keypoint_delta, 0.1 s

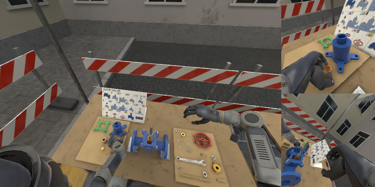R 270 516 321, -39 89 24, -75 -46 47, 40, tips 15 19 125, 21 74 126, 4 75 125, -12 75 122, -27 77 109. L -184 884 358, 19 89 41, 90 0 -43, 13, tips 17 -26 107, 17 -65 108, 6 -44 67, -10 -41 59, -22 -40 54. Base. Camera 1641, 0 70 71, 100 0 0

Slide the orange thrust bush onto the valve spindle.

R500500501496499501503503497t500500500i500500500m500500500r500500500l500500500 L500492501495501501504501498t500499500i500503499m500500500r500499501l500500501 B500500500
